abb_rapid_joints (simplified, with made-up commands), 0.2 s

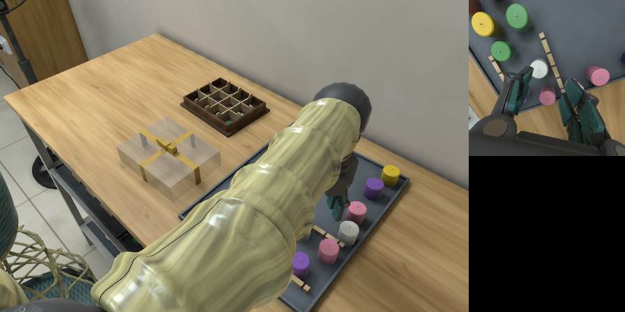R joints 143 63 29 103 -71 -76 -38, 679 -505 110, -1 1 -100, 89 -45 -1, 54. Torso joints 540. Base. Camera 307 -778 675, 40 60 -69, 81 -58 -3
MoveAbsJ [143.4,63.4,29.4,103.4,-70.5,-76.0,-37.9], v10, fine, tool0;
g_MoveTo 54.0;
Set_torso [539.8];
Set_base [0.0,0.0,0.0];

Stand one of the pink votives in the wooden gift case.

MoveAbsJ [145.0,66.8,27.7,102.0,-72.9,-77.4,-44.1], v300, fine, tool0;
Set_base [0.2,0.0,0.0];
